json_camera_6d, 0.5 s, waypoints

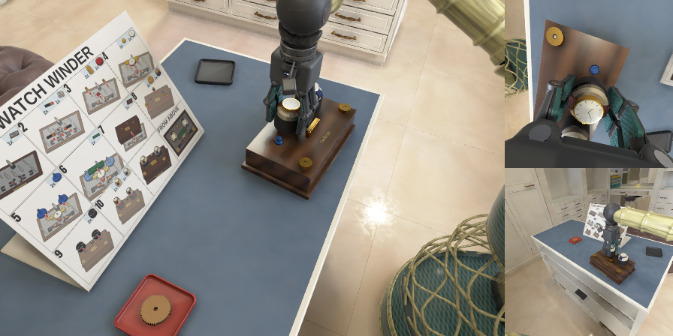R 75 -107 817, -3 66 75, -86 -40 32, 56. Base. Camera 653, 3 -65 -76
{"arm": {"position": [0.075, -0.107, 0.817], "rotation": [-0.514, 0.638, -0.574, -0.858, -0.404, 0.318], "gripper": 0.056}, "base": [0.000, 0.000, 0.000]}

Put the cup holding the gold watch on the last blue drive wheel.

{"arm": {"position": [0.059, -0.087, 0.801], "rotation": [-0.517, 0.641, -0.567, -0.856, -0.404, 0.323], "gripper": 0.047}, "base": [-0.001, 0.000, 0.000]}
